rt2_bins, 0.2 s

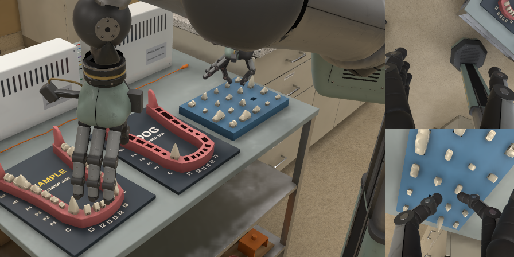R 295 -579 120, -1 0 -100, 100 -3 -1, 24, tips 0 -22 145, 23 101 131, 0 20 146, -23 101 130. L 425 317 403, 0 0 -100, 0 -100 0, 126, tips 0 76 145, 23 -74 147, 0 -74 147, -23 -74 147. Base. Camera 203 929 882, 13 -83 -54, -98 -18 5

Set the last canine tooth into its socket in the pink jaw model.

0 118 98 128 127 127 100 208 128 128 128 128 128 128 128 128 128 128 128 128 128 128 128 128 128 128 0 128 128 128 128 128 128 128 128 128 128 128 128 128 128 128
